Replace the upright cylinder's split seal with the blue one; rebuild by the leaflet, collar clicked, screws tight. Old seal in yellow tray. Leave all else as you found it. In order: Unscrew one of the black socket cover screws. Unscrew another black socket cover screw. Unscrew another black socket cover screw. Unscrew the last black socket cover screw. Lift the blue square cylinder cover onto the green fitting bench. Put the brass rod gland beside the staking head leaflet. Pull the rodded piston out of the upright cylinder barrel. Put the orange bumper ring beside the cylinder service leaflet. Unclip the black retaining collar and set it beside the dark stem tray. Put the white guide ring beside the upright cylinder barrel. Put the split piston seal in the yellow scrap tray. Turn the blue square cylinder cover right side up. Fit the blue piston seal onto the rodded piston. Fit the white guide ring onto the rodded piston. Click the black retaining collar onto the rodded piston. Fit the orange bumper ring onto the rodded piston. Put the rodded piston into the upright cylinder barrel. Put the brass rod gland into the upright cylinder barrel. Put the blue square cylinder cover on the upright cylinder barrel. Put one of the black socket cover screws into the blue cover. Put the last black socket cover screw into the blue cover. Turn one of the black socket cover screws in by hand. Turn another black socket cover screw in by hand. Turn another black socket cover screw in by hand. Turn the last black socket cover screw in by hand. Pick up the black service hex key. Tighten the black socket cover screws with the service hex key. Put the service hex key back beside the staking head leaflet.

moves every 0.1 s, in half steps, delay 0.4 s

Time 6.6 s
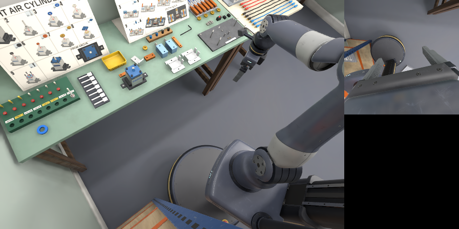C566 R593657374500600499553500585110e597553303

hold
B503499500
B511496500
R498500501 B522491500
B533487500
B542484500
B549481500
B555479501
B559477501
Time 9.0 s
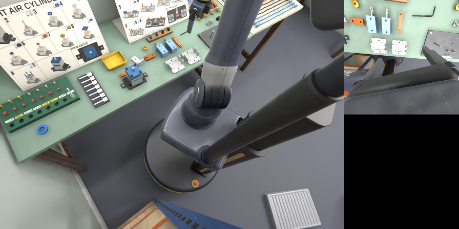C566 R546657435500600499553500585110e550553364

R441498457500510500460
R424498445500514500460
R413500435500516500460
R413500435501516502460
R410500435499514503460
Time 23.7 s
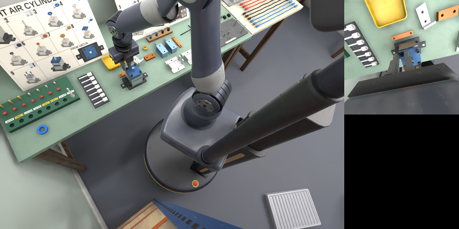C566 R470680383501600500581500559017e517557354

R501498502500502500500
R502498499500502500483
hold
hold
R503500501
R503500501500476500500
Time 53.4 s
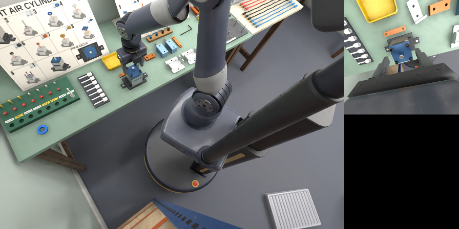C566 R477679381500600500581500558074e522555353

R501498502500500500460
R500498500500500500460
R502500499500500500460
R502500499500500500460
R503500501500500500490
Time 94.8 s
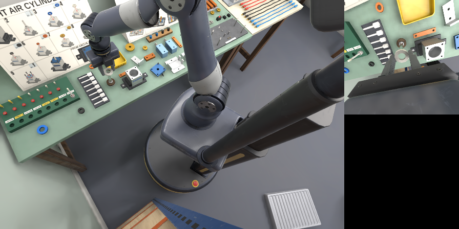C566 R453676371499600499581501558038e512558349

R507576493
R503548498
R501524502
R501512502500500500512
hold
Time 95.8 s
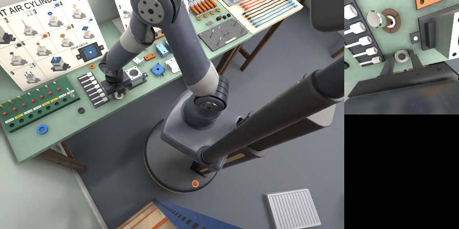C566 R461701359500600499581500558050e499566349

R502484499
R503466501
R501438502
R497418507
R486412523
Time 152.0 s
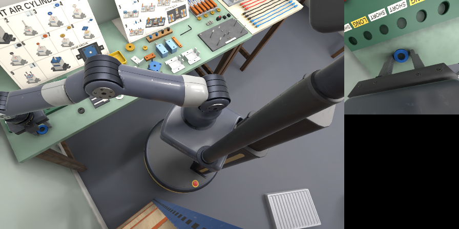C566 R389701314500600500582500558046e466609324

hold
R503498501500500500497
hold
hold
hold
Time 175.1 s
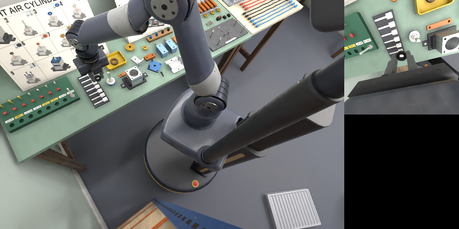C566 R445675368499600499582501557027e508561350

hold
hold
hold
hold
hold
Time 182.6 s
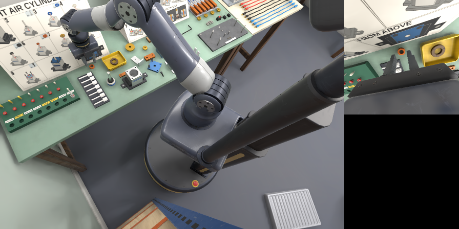C566 R425694397500600500581500558031e486585367

hold
hold
R502500499
R502512499
R502522499498498501500
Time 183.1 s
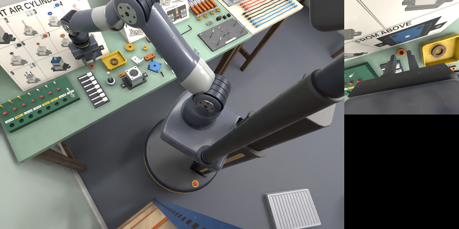C566 R425695397500600500582500557031e486585367

R503526501
R503520501
R503514498
R502506499
R503502501
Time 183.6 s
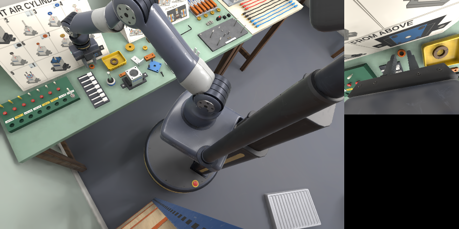C566 R425698397500600499581501558031e485587368

hold
hold
R502498499501500502490
hold
R502498499500500500500
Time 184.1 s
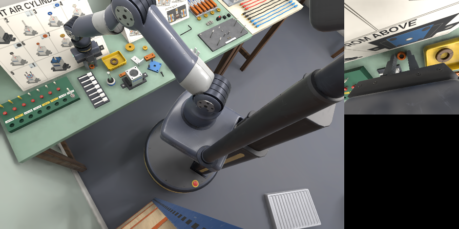C566 R425701397500600499581501558031e484588368

hold
hold
hold
hold
hold
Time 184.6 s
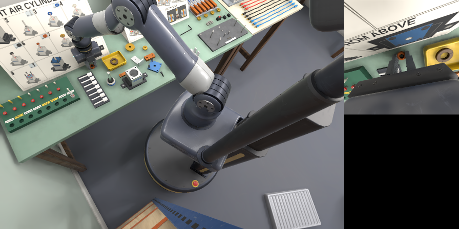C566 R425701397500600500581501558021e484588368

hold
hold
hold
R502484499
R502466499
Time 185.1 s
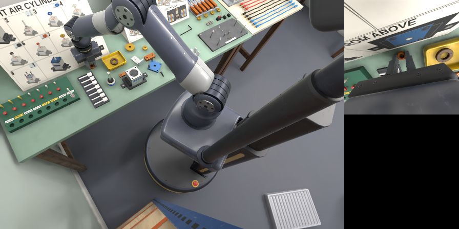C566 R425701397500600500581501558021e484588368

R507438496
R513418491
R529414479
R545422463
R561440451
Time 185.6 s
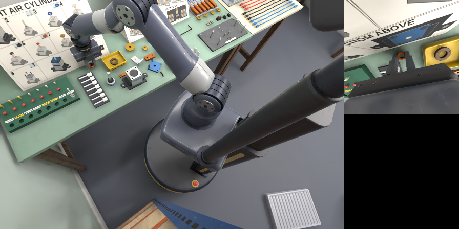C566 R425696396500600499581501558021e487584366

R570462443
R573482440
R570494443
R554506458
R534514475
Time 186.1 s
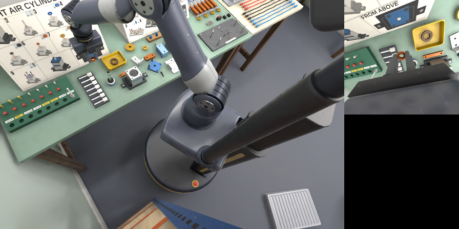C566 R436677387499600500581501558021e501567357

R517512486
R507506493
hold
R503500501
hold
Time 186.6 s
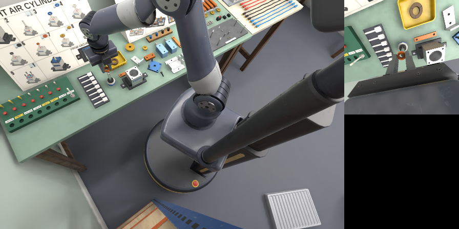C566 R450678376499600500581501558021e508561352

hold
hold
hold
hold
hold
hold
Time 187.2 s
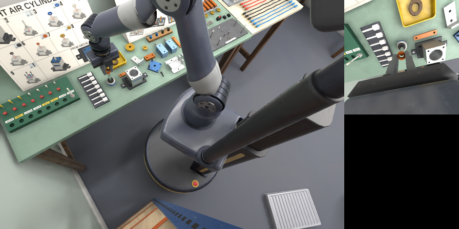C566 R450678376500600500581501558021e508561352

hold
R503502501
R503504501
R503504501
R503504501
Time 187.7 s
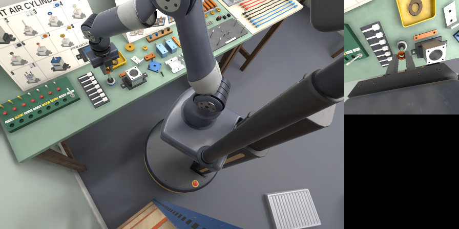C566 R450678376500600500581501558021e508561352

R503504501
hold
R500502500
R500504500
R502504499
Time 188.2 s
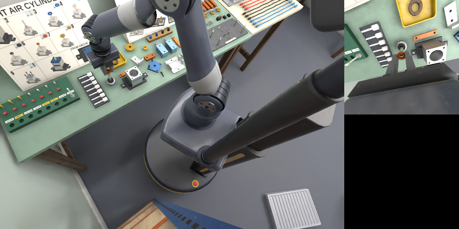C566 R451679376500600500581501558021e507562353

R503504501
R503506501
R503508501
hold
hold
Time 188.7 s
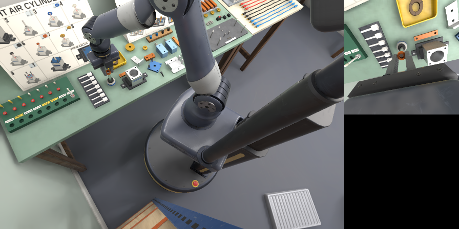C566 R451680376500600500581501558021e507562353

R500500500
hold
hold
R503498501500500500496
R503498501500500500509
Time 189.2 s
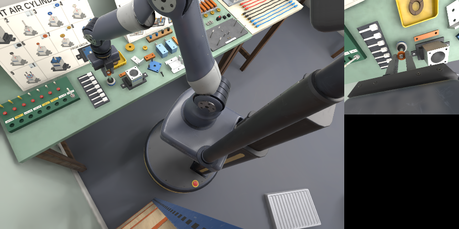C566 R451682376500600500581501558022e506562353

R503504501
R502516499
R500534500
R501550502
R501548502
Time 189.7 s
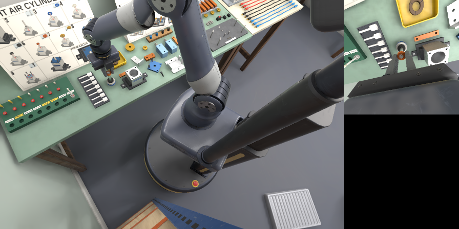C566 R451682376500600500581501558022e506563353

R503532501
R502516499
R502508499500500500510
R502504499500500500509
hold
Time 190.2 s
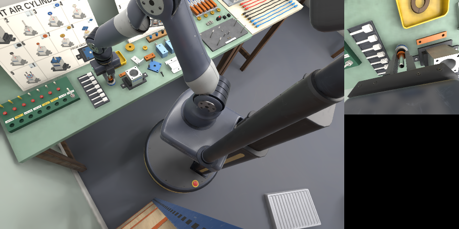C566 R451693376500600499581500558022e500567356

hold
R501498502
hold
hold
hold
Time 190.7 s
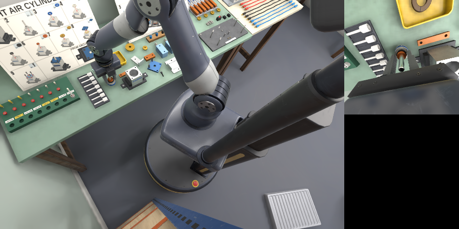C566 R451694376500600500581500558031e499568356

hold
hold
R503480501
R501462502
R501458502
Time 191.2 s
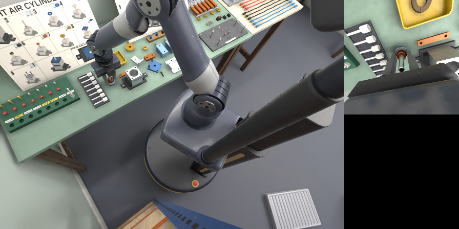C566 R451694376500600500581500558031e499568356

R503466501
R503476501
R501486502
hold
R502498499
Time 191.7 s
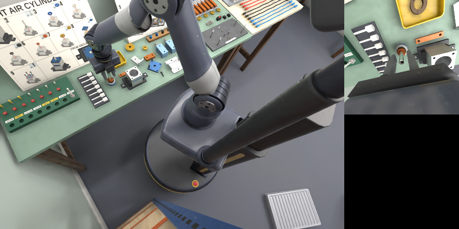C566 R451686376500600500581500558031e503564354

R502500499502500499469
hold
hold
R503498501
hold
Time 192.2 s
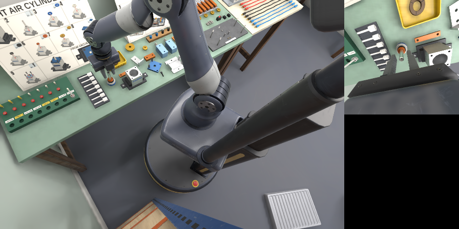C566 R450685376500600500581500558025e504564354

hold
hold
hold
hold
R502482499
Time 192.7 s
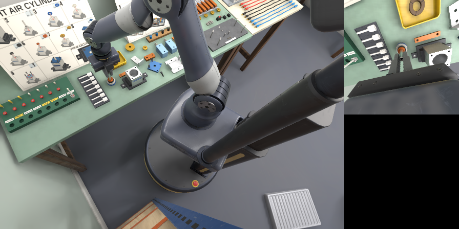C566 R451685376500600500581500558011e504564354

R504460500
R511432502
R522412505
R550420508
R578444514
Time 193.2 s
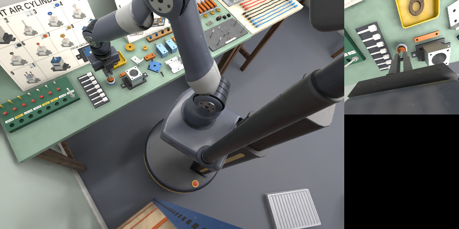C566 R451681376500600500581500558011e506562353

R596470519
R596492519
R574506514
R544514509
R522512505500500500500
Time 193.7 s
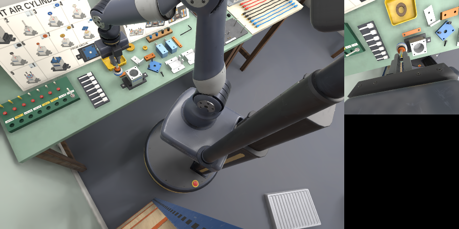C566 R466664379500600500581500558011e525553348

R511506502
R506502501
hold
hold
hold
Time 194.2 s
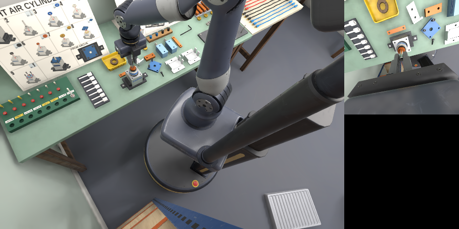C566 R477666381500600500581500558011e531551347

hold
hold
hold
hold
hold
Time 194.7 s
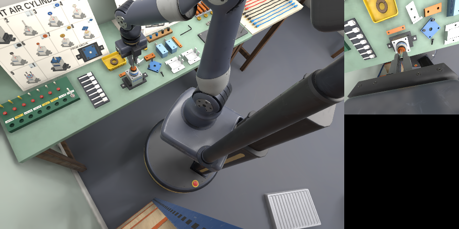C566 R478667381500600500581500558011e531551347

R500504500
R500508500500502500500
R500508500
R503508501
R503508501
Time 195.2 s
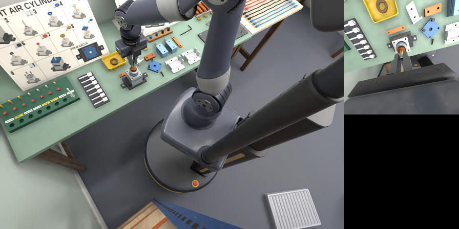C566 R478667381500600500581500558011e531551347

R502508499
R500508500
R500508500
R503510501
R503508501
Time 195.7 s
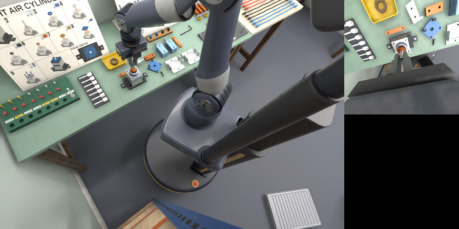C566 R478670381500600500582500557011e529552348

hold
hold
hold
R500514500
R500530500
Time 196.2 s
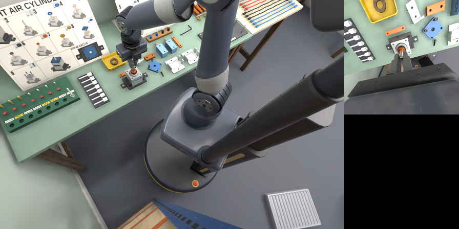C566 R478672381500600500582500557011e528552349

R500536500
R502530499
R503520501
R503510501500500500515
hold
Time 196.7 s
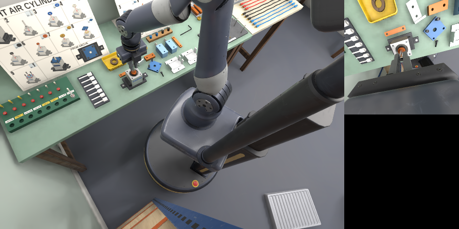C566 R477677381500600500582500557011e524554352

R500500500
hold
hold
hold
hold
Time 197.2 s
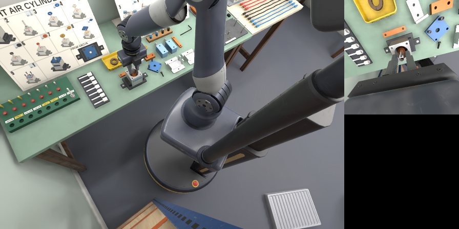C566 R478680381500600500582500557026e522555353

hold
hold
hold
R502482499
R501466502500500500536
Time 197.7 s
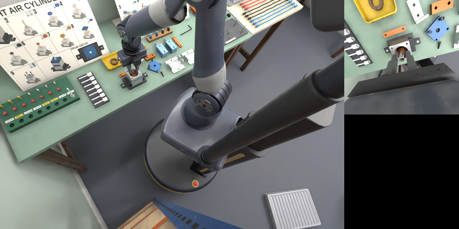C566 R477680381500600500582500557026e522555353

R501456509
R499460520
R493474548
R487492575
R483500595
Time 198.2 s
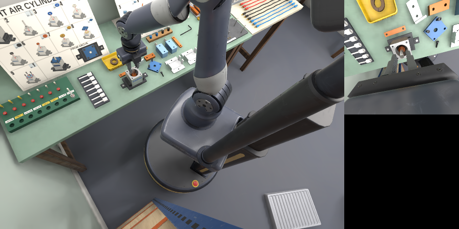C566 R477674382500600500582500557035e526553351

R483500602500498500500
R483504602
R483514599
R484534594
R485552586
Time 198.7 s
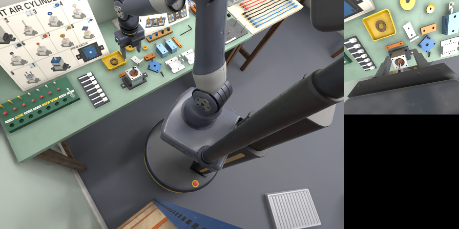C566 R474671402500600499582500558062e522557360

R488570570
R490578554
R495564532
R499540513
R501520502
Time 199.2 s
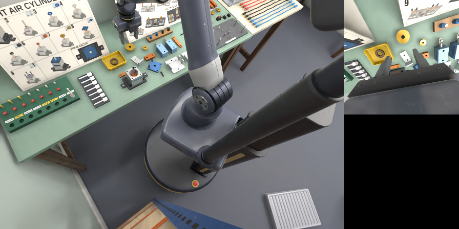C566 R469682426500600499581500558062e513569378

R502510499
hold
hold
hold
hold
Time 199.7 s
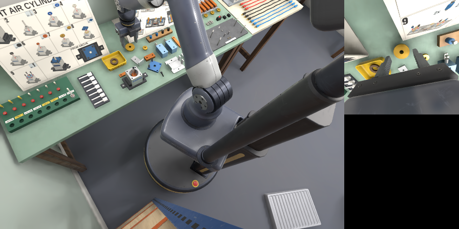C566 R468693431500600500581500558062e509576384

hold
hold
R500500500
R500510500
R500522500
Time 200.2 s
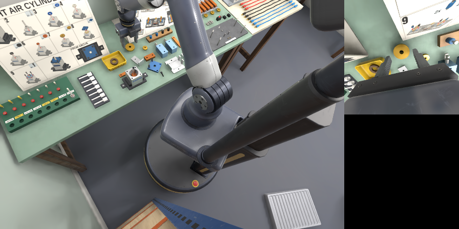C566 R468693431500600500581500558062e509576384

R501526502
R501522502
R502514499
R502506499
hold
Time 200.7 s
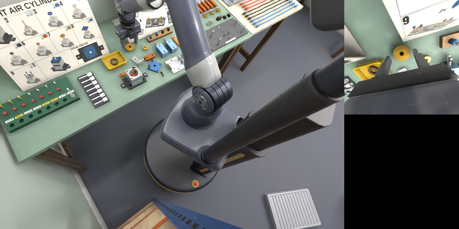C566 R468697431500600500581500558062e507578386

R500500500500500500460
R502500499500500500460
R502498499500500500460
R502498499500500500460
R500498500501500502490
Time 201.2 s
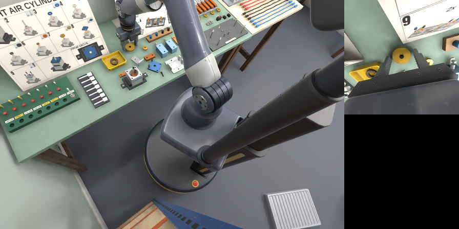C566 R468699431500600500581500558057e507579386

R502498499501500502490
R502498499500500500490
hold
hold
hold
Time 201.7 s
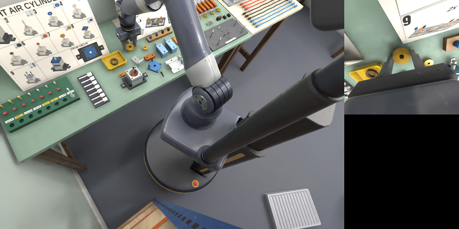C566 R468699431499600500581500558048e507579386

hold
hold
R502478499
R502456499
R503428491
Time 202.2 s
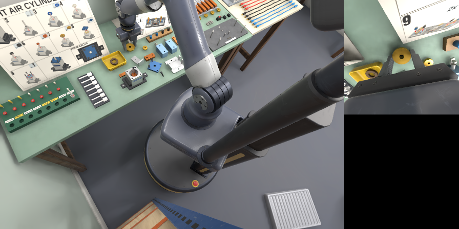C566 R468699431500600500581500558048e507579386

R506408477
R510406453
R515418431
R517442413
R520462401
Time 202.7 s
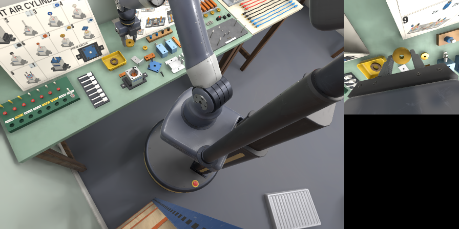C566 R469685429500600500581500558048e511571380

R520482394
R520494392
R521498393
R520498399
R516498423
